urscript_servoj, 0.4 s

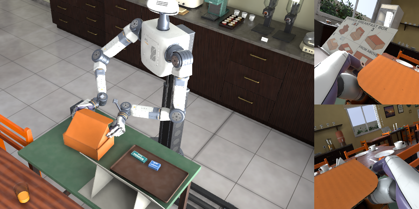R joints 44 25 -90 83 -49 -55 170, 626 -17 113, 65 64 -42, 76 -53 36, 1, tips 18 42 124, 24 63 127, 6 53 126, -10 43 56, -22 42 51. L joints 5 14 -45 94 -70 -85 149, 529 183 112, 90 10 -42, -6 -93 -36, 1, tips 18 -41 124, 24 -62 128, 5 -52 124, -10 -43 56, -22 -42 51. Torso joints 804. Base. Camera 1167 1436 1445, -48 -62 -62, -82 57 7
servoj([0.7679, 0.4431, -1.5642, 1.4469, -0.8517, -0.9622, 2.9615]) # right
rq_move(252) # right
set_thumb([0.018, 0.042, 0.124]) # right
set_index([0.024, 0.063, 0.127]) # right
set_middle([0.006, 0.053, 0.126]) # right
set_ring([-0.010, 0.043, 0.056]) # right
set_little([-0.022, 0.042, 0.051]) # right
servoj([0.0882, 0.2483, -0.7934, 1.6493, -1.2175, -1.4856, 2.5963]) # left
rq_move(253) # left
set_thumb([0.018, -0.041, 0.124]) # left
set_index([0.024, -0.062, 0.128]) # left
set_middle([0.005, -0.052, 0.124]) # left
set_ring([-0.010, -0.043, 0.056]) # left
set_little([-0.022, -0.042, 0.051]) # left
set_torso([0.804])
set_base([0.000, 0.000, 0.0000])

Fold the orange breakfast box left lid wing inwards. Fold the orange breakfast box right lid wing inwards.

servoj([0.7807, 0.4676, -1.4500, 1.5664, -0.5599, -0.9117, 2.6386]) # right
rq_move(255) # right
set_thumb([0.012, 0.057, 0.118]) # right
set_index([0.021, 0.045, 0.121]) # right
set_middle([0.005, 0.046, 0.122]) # right
set_little([-0.021, 0.042, 0.051]) # right
servoj([0.1025, 0.2450, -0.7295, 1.7890, -1.0375, -1.4905, 2.3831]) # left
rq_move(255) # left
set_thumb([0.013, -0.055, 0.119]) # left
set_index([0.021, -0.041, 0.121]) # left
set_middle([0.006, -0.050, 0.123]) # left
set_little([-0.021, -0.041, 0.052]) # left
set_base([0.000, 0.000, -0.0001])
